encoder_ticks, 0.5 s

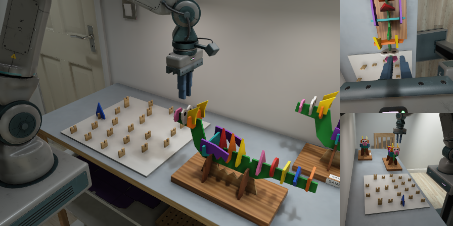R joints 6 19 -44 103 14 64 39, 403 -307 296, 0 0 -100, -100 6 0, 15. Torso joints 519. Base. Camera -261 -702 653, 73 49 -48, 55 -83 -2
2118,2262,1551,3218,2209,2776,2492,15,519,0,0,2048

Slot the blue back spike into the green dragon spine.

1942,2193,1587,3345,2158,2694,2704,24,519,0,0,2048
